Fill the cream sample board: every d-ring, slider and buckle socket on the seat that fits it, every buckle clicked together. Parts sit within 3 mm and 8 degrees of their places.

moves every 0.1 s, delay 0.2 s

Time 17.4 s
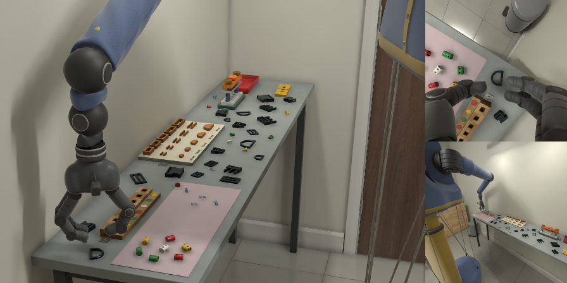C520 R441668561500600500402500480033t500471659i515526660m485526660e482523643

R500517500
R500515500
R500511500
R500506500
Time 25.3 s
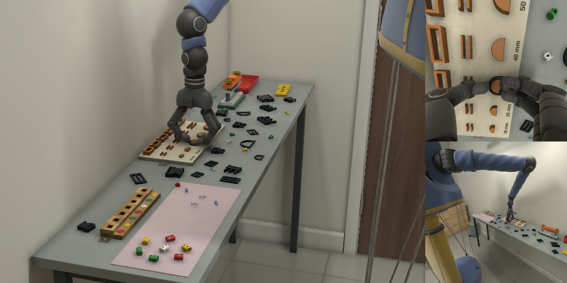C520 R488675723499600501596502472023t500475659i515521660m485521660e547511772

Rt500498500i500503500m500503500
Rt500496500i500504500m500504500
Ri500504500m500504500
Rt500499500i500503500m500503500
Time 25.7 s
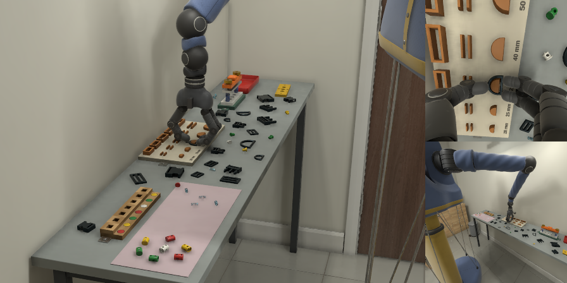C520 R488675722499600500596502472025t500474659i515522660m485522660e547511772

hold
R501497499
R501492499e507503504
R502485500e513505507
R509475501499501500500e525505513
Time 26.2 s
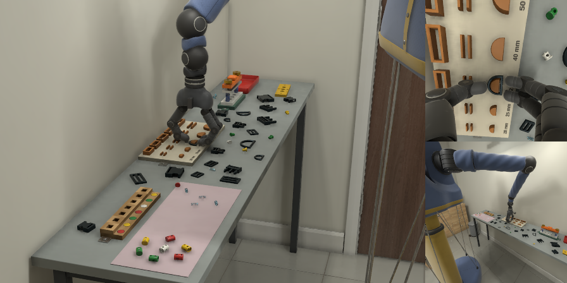C520 R488675722499600500596502472031t500472659i515525660m485525660e547511772

R517468501499502500500t500497500i500504500m500504500e532498517
R535476505500503500500t500493500i500508500m500508500
R549488506500504500500
R559495508500505499500
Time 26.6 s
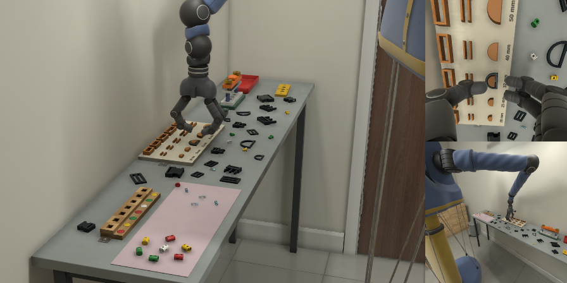C520 R492665723499600500596501470032t500472659i515526660m485526660e558511778

R561498508500505499500
R554502507500504499500
R543505505500503499500
R526508503
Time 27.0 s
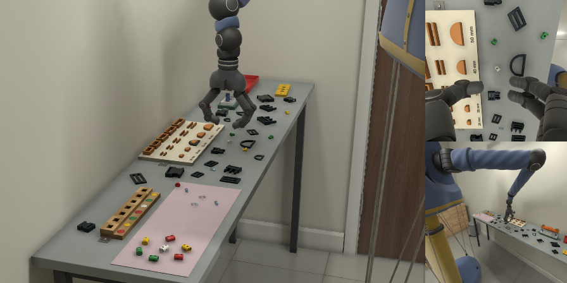C520 R516662727499600500593501464045t500466659i515533660m485533660e579510786

R512509501499501499500
R504505499
R501500499500500500500
R501498499
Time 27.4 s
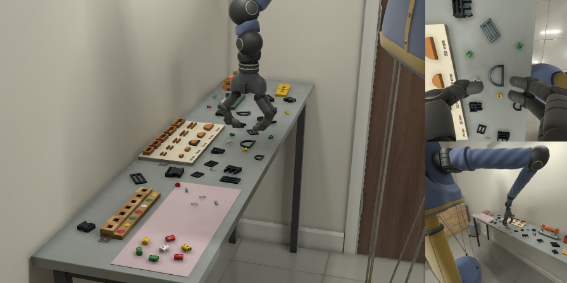C520 R528666729500600500592500461046t500465659i515533660m485533660e588511789

hold
R501499499
R501501499
R500505499
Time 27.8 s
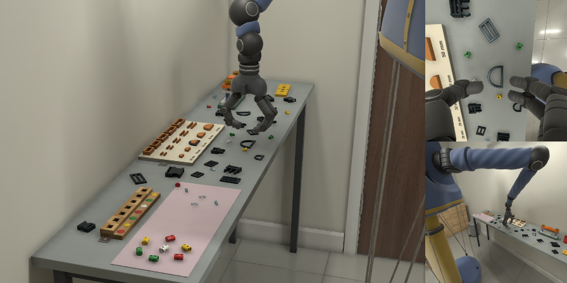C520 R529666729500600500592500461046t500465659i515533660m485533660e588511789

R500511499
R501516500500501500500
R501517500
R502516499
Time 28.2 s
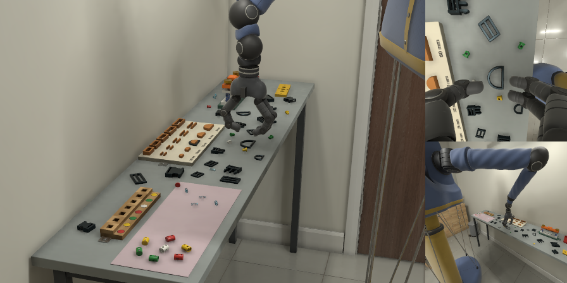C520 R528670729500600500592500461046t500465659i515533660m485533660e586512788

R501511499
R501505500
R501501499
hold
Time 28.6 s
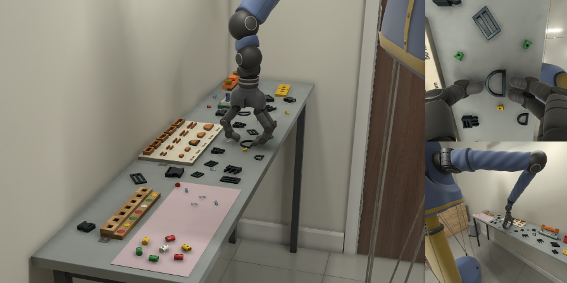C520 R528677729500600500592500460046t500465659i515533660m485533660e581514787

hold
Rt500506500i500491500m500491500
Rt500510500i500490500m500490500
Rt500507500i500495500m500495500
Rt500504500i500495500m500495500
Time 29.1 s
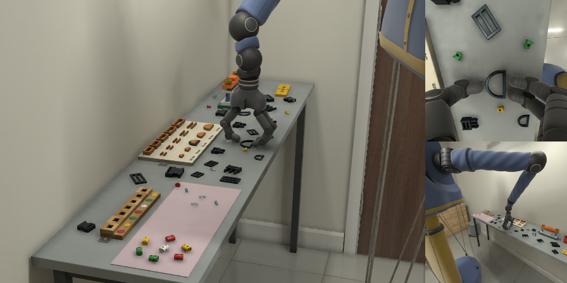C520 R528678729500600500592500460043t500466659i515532660m485532660e581515787

Rt500499499i500498499m500498499
Rt500502498i500496498m500496498
Rt500505496i500495497m500495497
Rt500506497
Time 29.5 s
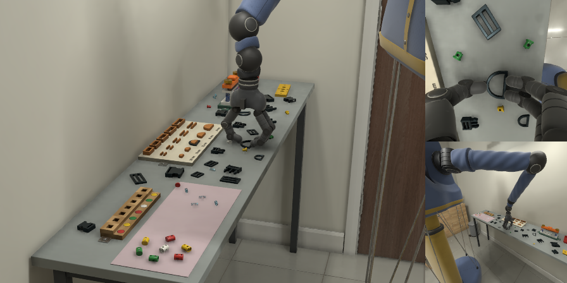C520 R528678729500600500592500460033t500471660i515526661m485526661e581515787

Rt500507497i500494498m500494498
R501498499
R501497499
hold
R501495499
R501492499
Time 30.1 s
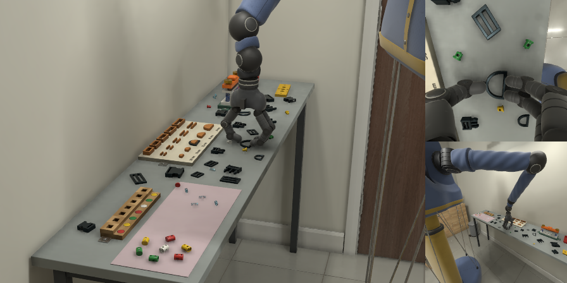C520 R528677729500600500592500460033t500470659i515526660m485526660e581515787

R501486499
R501478500
R501477500
R501483499
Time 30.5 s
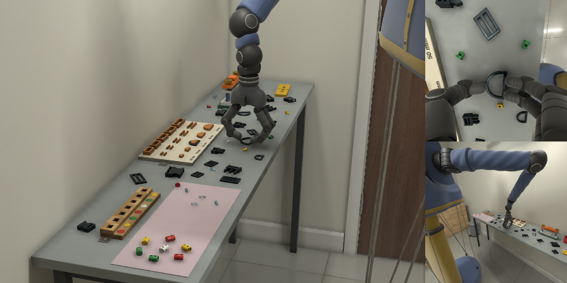C520 R528674729500600499592500460033t500470659i515526660m485526660e583513787

R500491499
R500496499
hold
hold
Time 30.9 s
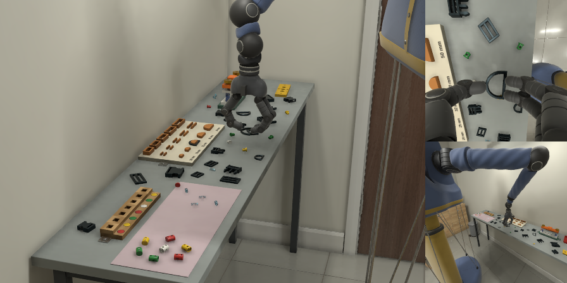C520 R528667729500600499592500460033t500470659i515526660m485526660e588511789

R499493501501500500500
R496488504
R487488513500498500500
R477490522500497500500
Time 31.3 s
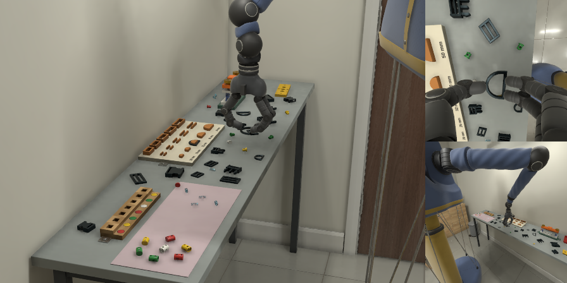C520 R528666730500600500592500460033t500470659i515526660m485526660e588511789

R468494531501496500500
R462498536501495500500
R461500537501495500500
R462500536501495500500e480500495
